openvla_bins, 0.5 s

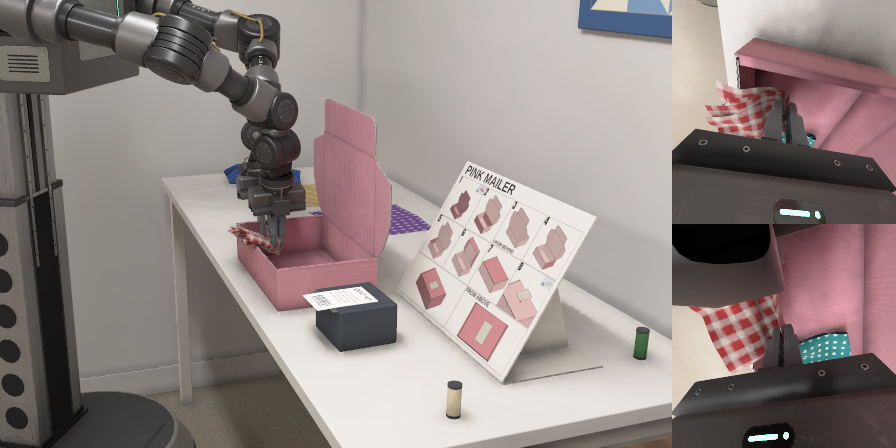R -125 33 1785, -3 89 46, 94 -12 31, 3. L -152 12 1858, 8 99 13, 95 -12 30, 7. Base. Camera 1412, 1 -96 -29

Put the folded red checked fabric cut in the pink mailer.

149 144 140 130 131 123 14 149 144 141 131 130 122 12 128 128 128
